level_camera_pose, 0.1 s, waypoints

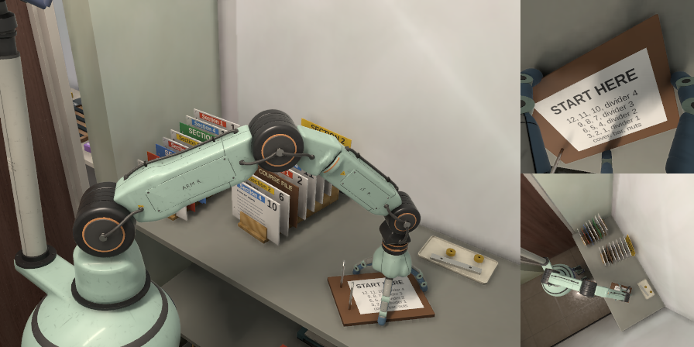R 319 942 950, 1 100 0, 66 -1 -75, 142, tips 0 -97 136, 81 51 138, -85 48 137. Base. Camera 949, 0 53 85, 100 0 0
R580735487501600500566499425142t500500500i500500500m500500500 B500500500

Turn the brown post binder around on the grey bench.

R578736487501600500580499440142t499523509i479478510m531484512
